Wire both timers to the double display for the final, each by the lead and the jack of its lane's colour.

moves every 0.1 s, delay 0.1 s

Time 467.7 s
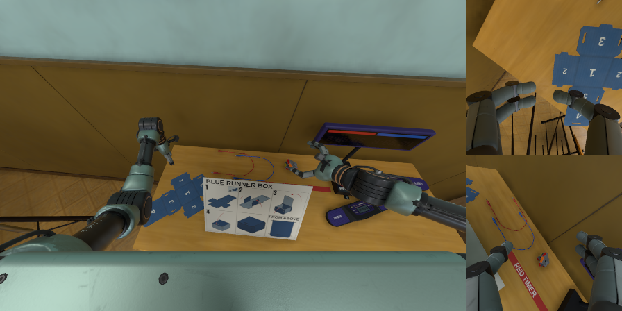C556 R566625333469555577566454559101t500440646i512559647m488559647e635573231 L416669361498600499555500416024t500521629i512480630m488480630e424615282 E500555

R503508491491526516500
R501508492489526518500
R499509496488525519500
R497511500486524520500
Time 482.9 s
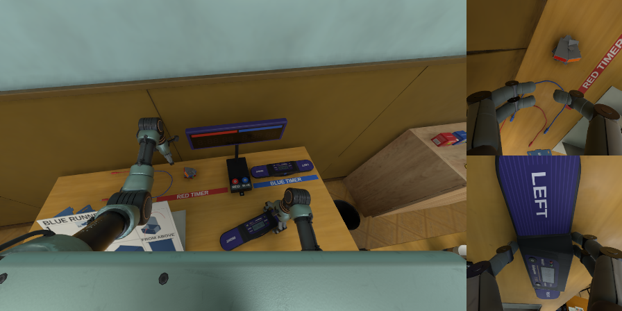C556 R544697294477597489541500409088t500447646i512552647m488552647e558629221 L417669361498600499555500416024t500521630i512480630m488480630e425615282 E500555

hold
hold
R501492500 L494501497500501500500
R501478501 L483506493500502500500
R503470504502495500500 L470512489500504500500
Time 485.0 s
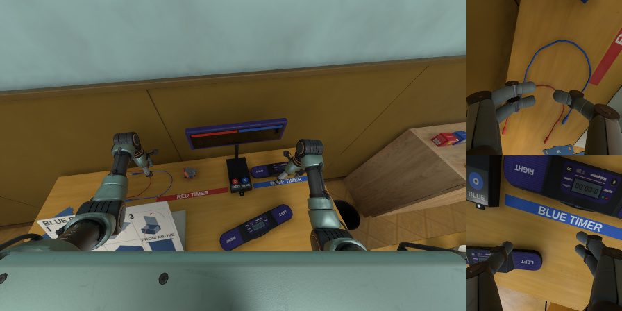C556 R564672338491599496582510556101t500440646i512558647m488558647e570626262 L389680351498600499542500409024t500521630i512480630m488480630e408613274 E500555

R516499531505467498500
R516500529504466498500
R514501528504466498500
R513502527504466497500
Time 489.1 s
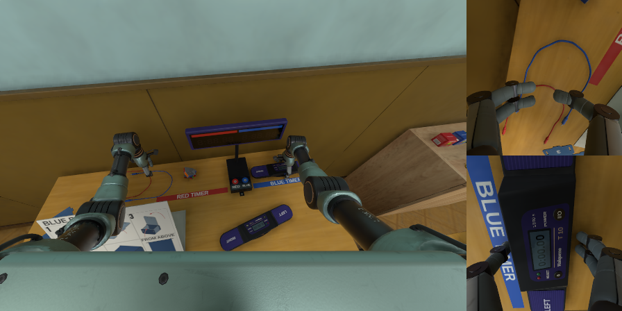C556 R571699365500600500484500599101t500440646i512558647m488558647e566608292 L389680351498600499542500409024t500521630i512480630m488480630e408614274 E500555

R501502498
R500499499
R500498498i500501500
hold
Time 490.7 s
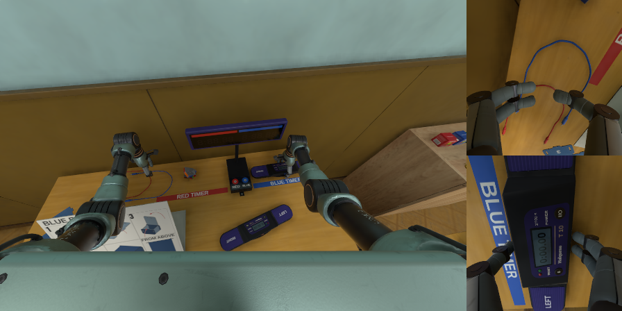C556 R572697364500600500484500599089t500446646i512551647m488551647e566610290 L389680351498600499542500409024t500521630i512480630m488480630e408614274 E500555

Rt500503500i500495500m500495500
Rt500503500i500495500m500495500
Rt500504500i500495499m500495500
Rt500499500i500499500m500498499
Rt500505500i500496500m500496500
Rt500512500i500491500m500492500
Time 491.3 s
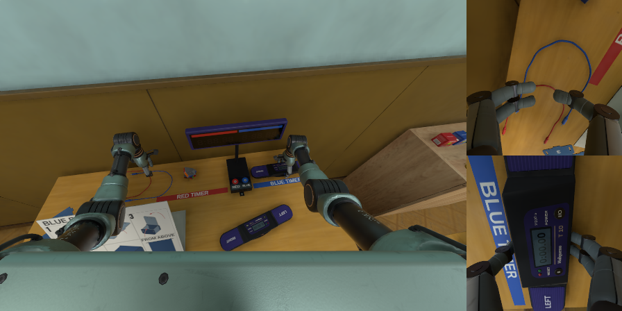C556 R572697364500600500484500599080t500449645i512546646m488546646e566610290 L389680351498600499542500409024t500521630i512480630m488480630e408614274 E500555

Rt500517500i500487500m500488500
hold
Rt500518499i500485499m500486499
Rm500486499
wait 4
R501500498
hold
hold
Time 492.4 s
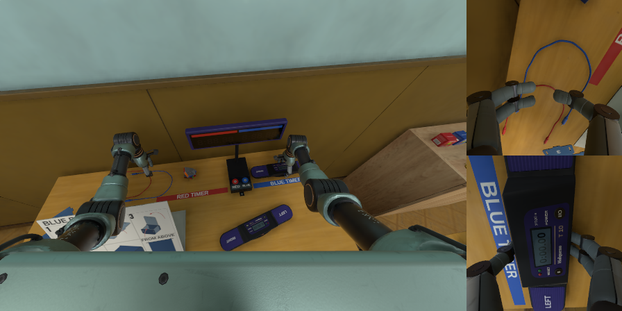C556 R572697364500600500484501599078t500450646i512546647m488546646e566610290 L389680351498600499542500409024t500521630i512480630m488480630e409614274 E500555

R501500494501500501500
R501500489
R501501482
R500501477
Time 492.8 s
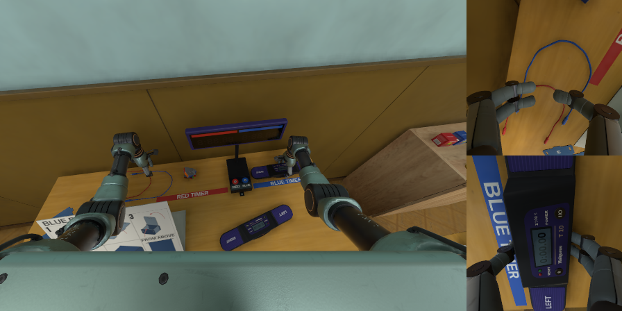C556 R572697361500600501484499599078t500451646i512546646m488546646e567614285 L389680351498600499542500409024t500521630i512480630m488480630e408613274 E500555

R500501473
R501500471
R501501473
R501501475500501500500
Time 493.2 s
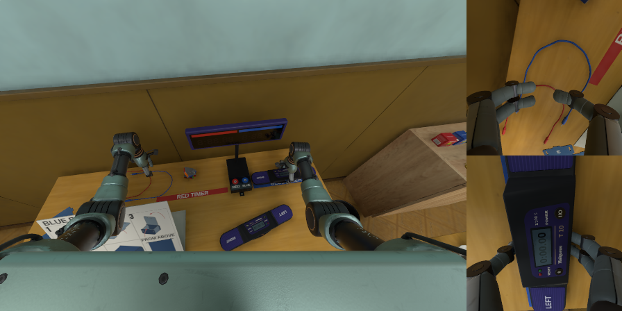C556 R572697352500600501484499599078t500451646i512546646m488546646e568621273 L389680351498600499542500409024t500521630i512480630m488480630e408614274 E500555

R501501479
R501501483
R500501488
R500501493
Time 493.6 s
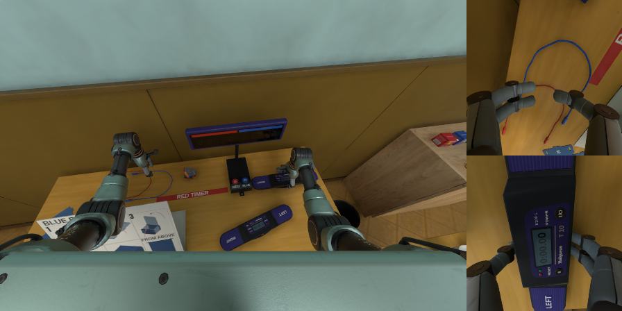C556 R572697346500600501485499599078t500451646i512546646m488546646e569624267 L389680351498600499542500409024t500521630i512480630m488480630e409613274 E500555

hold
hold
R500500499
Rt500512500i500488500m500488500
Rt500504500i500496500m500496500
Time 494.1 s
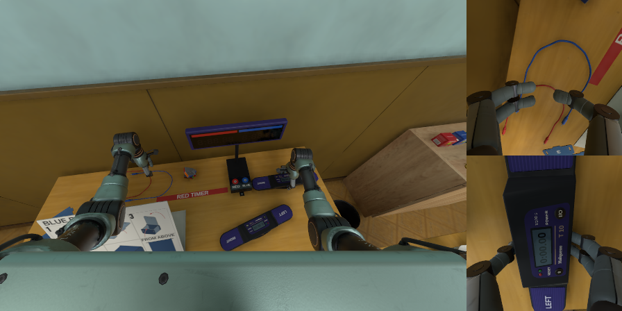C556 R572697346500600500485500599078t500451646i512546646m488546646e568624267 L389680351498600499542500409024t500521630i512480630m488480630e409613274 E500555

Rt500499500i500501500m500501500
Rt500498500i500502500m500502500
Rt500497500i500503500m500503500
Rt500496500i500504500m500504500
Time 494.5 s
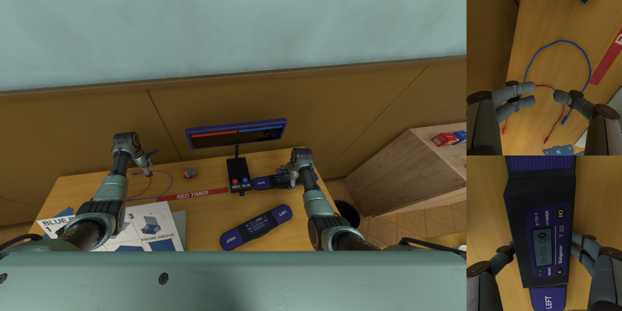C556 R572697346500600500485500599083t500449645i512549647m488549646e568624267 L389680351498600499542500409024t500521630i512480630m488480630e408613274 E500555

R501499500t500492500i500508500m500508500
Rt500495500
hold
hold
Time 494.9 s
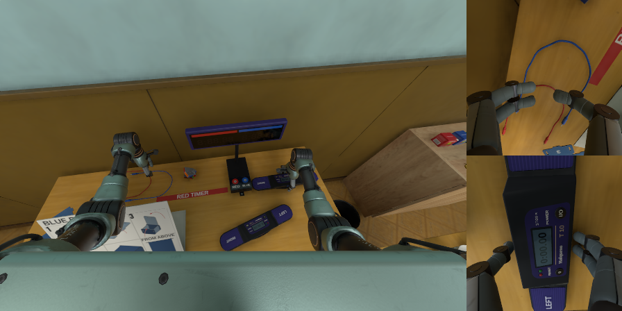C556 R572697346500600500485500599096t500442646i512556647m488556647e568624267 L389680351498600499542500409024t500521630i512480630m488480630e408613274 E500555

hold
hold
R500497499 L499499497
R499488499500498500500 L491499490500499500500
R499480498500494500500 L483499482500497500500
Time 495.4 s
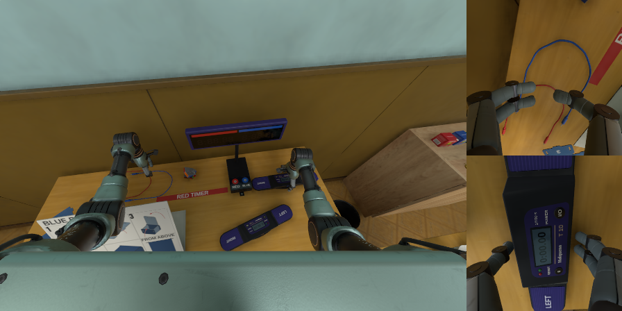C556 R572695346499600500484499599097t500442646i512556647m488557647e568624266 L388680350497600499543500410024t500521630i512480630m488480630e407614273 E500555

R498480498500487500500 L477499475500496500500
R497484497500479500500 L474499473500496500500
R495488497500472500500 L477499476500496500500
R494490497500469500500 L483499482
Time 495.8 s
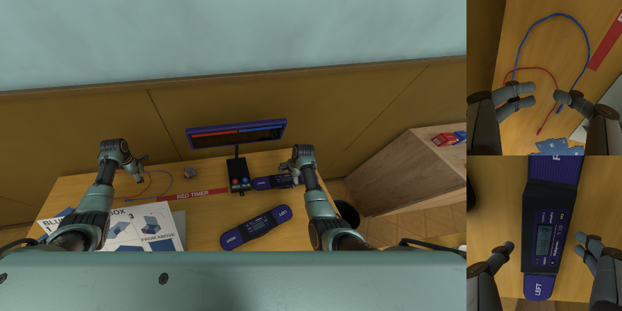C556 R571689346500600501458499591097t500442646i512556647m488557647e569625266 L378680340498600499548500412024t500521630i512480630m488480630e399614264 E500555

R493493497500469500500 L491499489500499500500
R494494497500468500500
R494495496500468500500
R493495496500468501500
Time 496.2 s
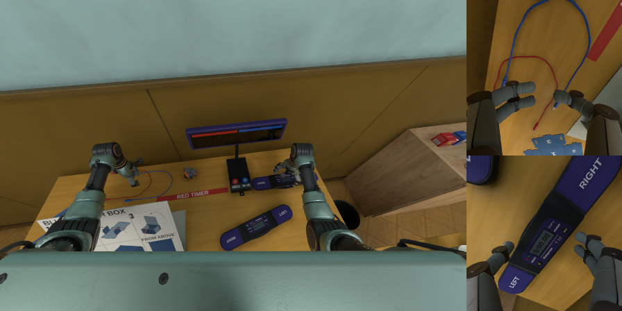C556 R568686344499600500422499562097t500442646i512556647m488557647e567626264 L376681337498600498549500413024t500521630i512480630m488480630e397613261 E500555

R492497496500469501500
R491497496501468500500
R491498495501468500500
R491497495500468500500
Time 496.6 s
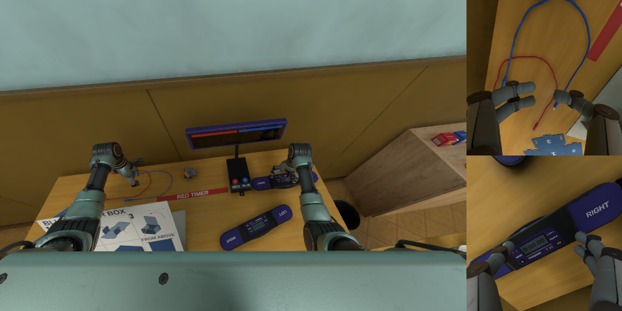C556 R564685343499600501402498522097t500442646i512556647m488557647e564626263 L376681338498600498549500413024t500521630i512480630m488480630e397613261 E500555

R492497495500468500500
R491498496501468500500
R491498496501468501500
R491498496501468500500t500507500i500496500m500496500
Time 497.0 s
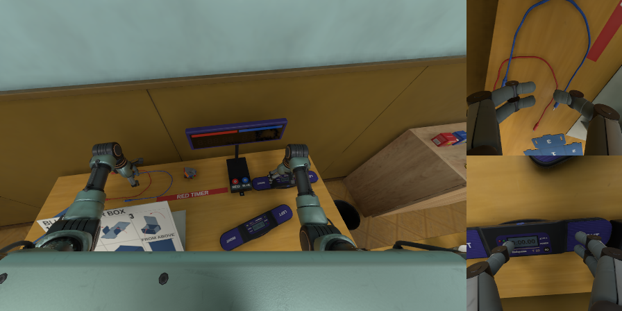C556 R560684341498600501403498476097t500442646i512556647m488557647e561627261 L376681338498600498549500413024t500521630i512480630m488480630e397613262 E500555

R491498495501469500500t500515497i500488500m500488500
R491497495500468500500t500513497i500488500m500488500
R491496495500468500500t500507498i500488495m500488495
R491496496501468500500t500503499i500488489m500488489
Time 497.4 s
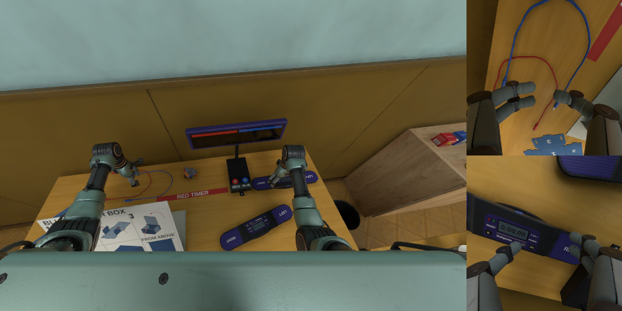C556 R556683340498600500424499435071t500456643i512544646m488544646e558627260 L376681338498600498549500413024t500521630i512480630m488480630e397613262 E500555

R491496495501468500500t500506494i500487485m500487485
R491494495501469500500t500513488i500489489m500489489
R491493495501473501500t500512488i500490494m500490494
R492494496500477501500t500508492i500490498m500490498
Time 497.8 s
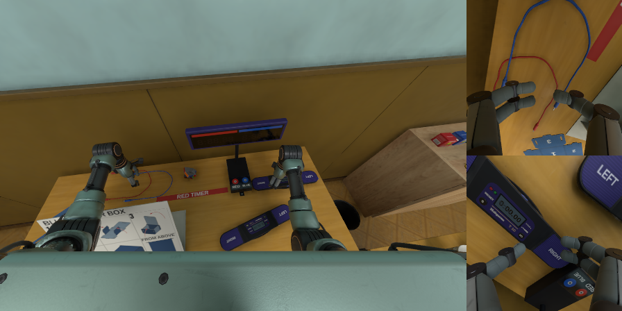C556 R552682338497600501458500409044t500468633i512529631m488529631e555628258 L376681338498600498549500413024t500521630i512480630m488480630e397613262 E500555

R496496497500486500500i500494499m500494499
R499498499t500503499i500495500m500495500
Rt500505500i500496500m500496500
Rt500503500i500500499m500500499
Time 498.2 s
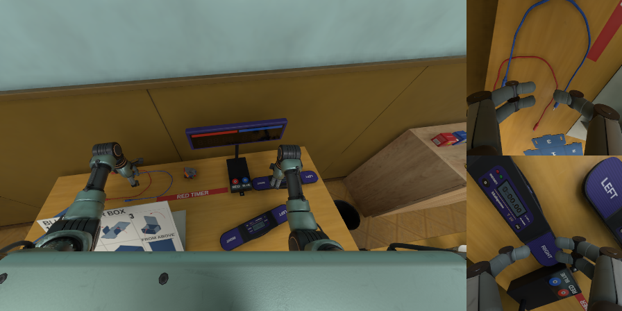C556 R551681338498600501469500405032t500473630i512522631m488522631e554628258 L376681338498600498549500413024t500521630i512480630m488480630e397613262 E500555

Rt500504499i500499499m500499499
Rt500503500i500499500m500499500
Rt500501499 L501498499
Rt500504498i500495499m500496499
Rt500501500i500499500m500499500
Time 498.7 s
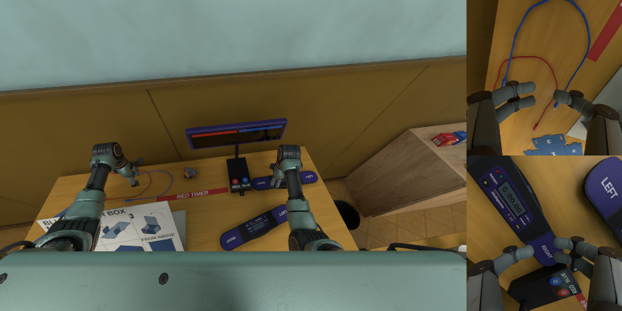C556 R551681338497600501469500405027t500477629i512520630m488520630e554628258 L376680338498600498549500413024t500521630i512480630m488480630e397613262 E500555

Rt500505499i500497499m500497499
Rt500501502i500502501m500501501
Rt500500501
B499502498
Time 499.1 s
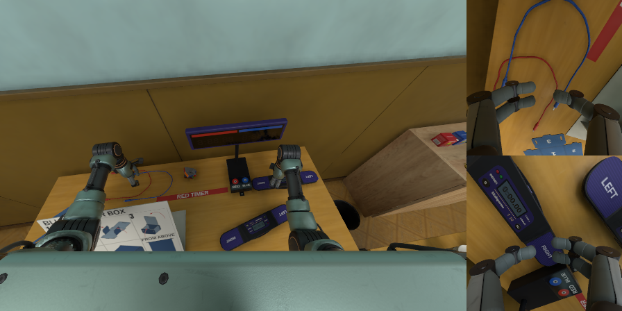C556 R551681338497600501469500405022t500480629i512519630m488519630e554628258 L376680338498600498549500413024t500521630i512480630m488480630e397613262 E500555

B495509491
B488519481
B482529471
B477539462
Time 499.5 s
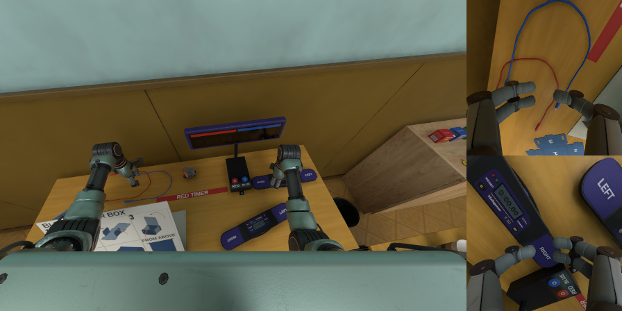C556 R550681337497600500469499405024t500479629i512520631m488519631e551628254 L375680337497600498549500413024t500521630i512480630m488480630e394613260 E500555

B473547454
B470553448
B468557444
B467559442
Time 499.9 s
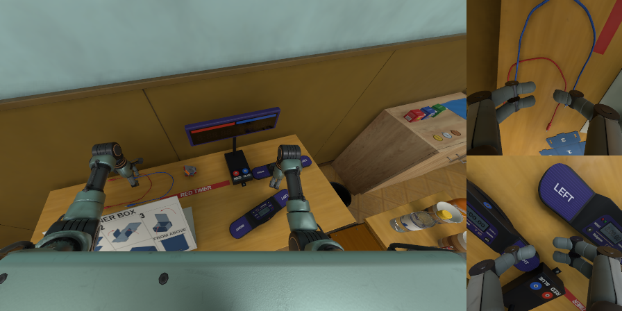C556 R550681338497600501469500405024t500479629i512520631m488520631e551628255 L376680338497600498549500413024t500521630i512480630m488480630e394613262 E500555

B467559442
B468558443
L501499499 B470555446
B472551449
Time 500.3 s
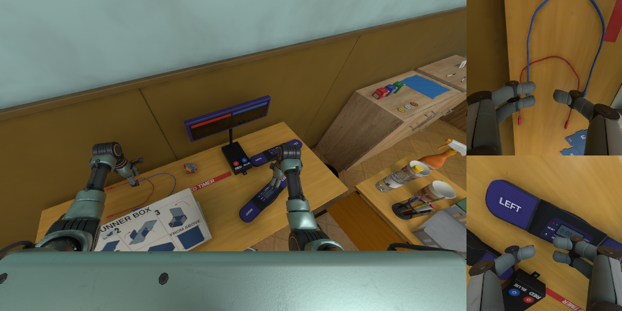C556 R551681338497600501469500405024t500479629i512520631m488520631e552628256 L376680338498600498549500413024t500521630i512480630m488480630e395613263 E500555

B475543456
B479536464
B484526474
R503500500 B490516483
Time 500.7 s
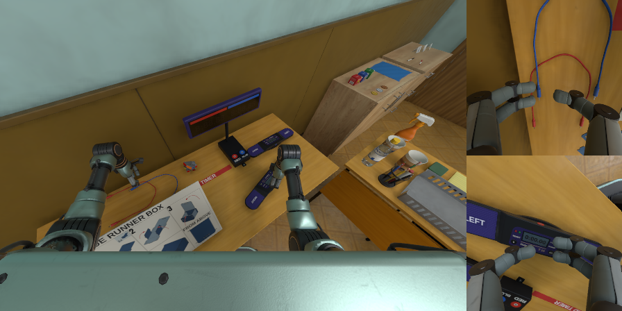C556 R551681338498600501469500405024t500479629i512520631m488520631e554628258 L377681338498600498549500413024t500521630i512480630m488480630e397613263 E500555

hold
hold
hold
hold
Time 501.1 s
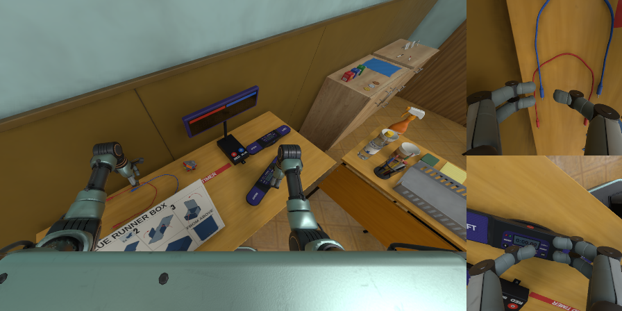C556 R551681338497600501469500405024t500479629i512520631m488520631e554628258 L376680338498600498549500413024t500521630i512480630m488480630e397613262 E500555

hold
hold
hold
hold
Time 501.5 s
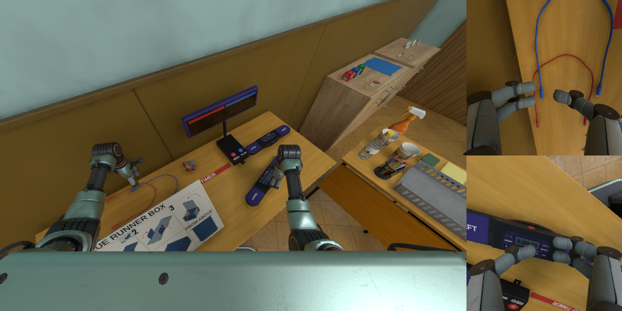C556 R551680338498600501469500405024t500479629i512520631m488520631e554628258 L376680338498600498549500413024t500521630i512480630m488480630e397613262 E500555

hold
hold
L500500498
L494509496500498500500
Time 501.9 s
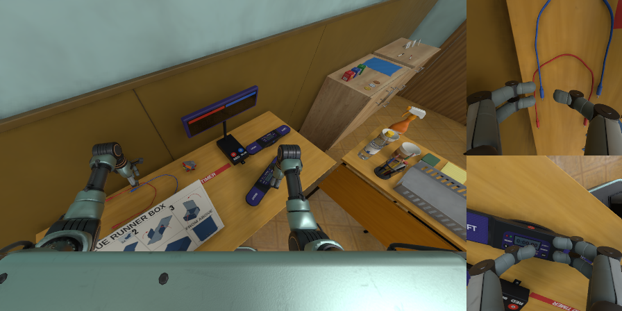C556 R551681338497600500469500405024t500479629i512520631m488520631e553628258 L376680337498600498549500413024t500521630i512480630m488480630e397613261 E500555

L488519493500496500500
L483527491500494500500
L480530490501493500500
L482527491501494500500
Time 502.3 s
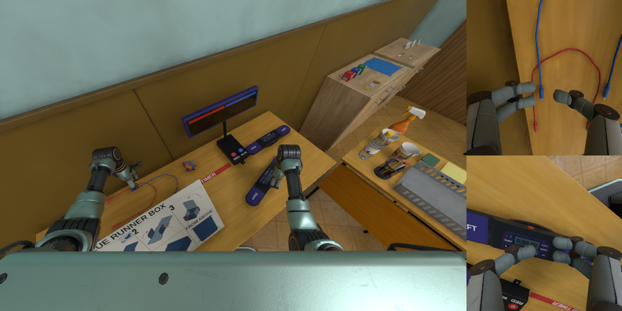C556 R551681338497600501469500405024t500479629i512520631m488520631e554628258 L370690335498600498554499416024t500521630i512480630m488480630e397613263 E500555

L486523493501495501500
L492520495500496501500
L497515497
L500507499
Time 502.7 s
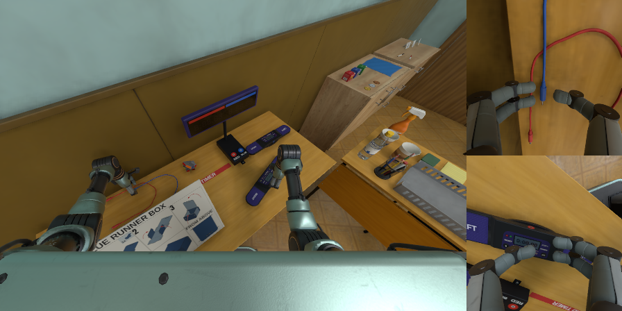C556 R551681338498600501469500405024t500479629i512520631m488520631e554628258 L365699333498600498560500420024t500521630i512480630m488480630e398612267 E500555

hold
L501499499
hold
hold
L501499497
